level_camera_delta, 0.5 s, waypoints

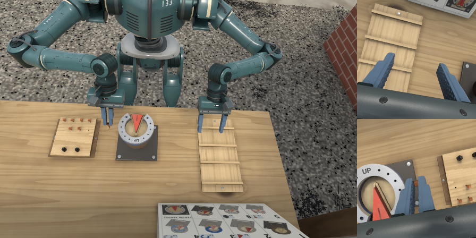R -170 716 401, -3 92 -40, -100 -4 -2, 8. L 199 724 397, 1 86 -52, -100 -1 -4, 70. Base. Camera 913, 9 85 51, 99 -11 0

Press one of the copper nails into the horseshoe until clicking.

R574496465500500502492 L500500500 B500500500
